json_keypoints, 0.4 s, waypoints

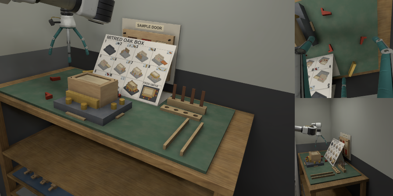R 571 -374 167, 0 0 -100, 99 11 0, 175, tips 0 -111 194, 95 55 194, -95 55 194. Base. Camera -653 -510 456, 90 -22 -39, -20 -98 8
{"arm": {"points": [571.5, -374.0, 286.7, 474.4, -384.6, 166.9, 668.1, -363.6, 166.4], "thumb": [0.0, -111.2, 193.6], "index": [94.7, 54.6, 194.3], "middle": [-94.8, 55.1, 193.9]}, "base": [0.0, 0.0, 0.000]}

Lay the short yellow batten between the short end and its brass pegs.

{"arm": {"points": [570.9, -374.1, 287.0, 473.9, -384.7, 167.1, 667.5, -363.6, 166.9], "thumb": [0.0, -111.4, 193.5], "index": [94.6, 54.5, 194.4], "middle": [-95.5, 54.7, 193.8]}, "base": [18.8, 16.5, -0.018]}
